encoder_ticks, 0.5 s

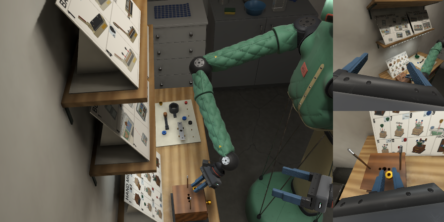R joints 77 2 -111 97 20 -77 -76, 713 280 144, 76 17 -62, 22 -98 0, 21. L joints 1 54 54 123 104 -75 144, 528 611 683, 82 -55 -16, -57 -74 -35, 110. Torso joints 895. Base. Camera 862 1073 1495, -4 -70 -72, -99 10 -5
2928,2072,784,3157,2275,1175,1184,21,2061,2660,2665,3442,3235,1199,3689,110,895,0,0,2048

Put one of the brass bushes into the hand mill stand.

2916,2052,783,3120,2268,1194,1181,0,2062,2660,2665,3443,3234,1200,3690,110,895,0,0,2048
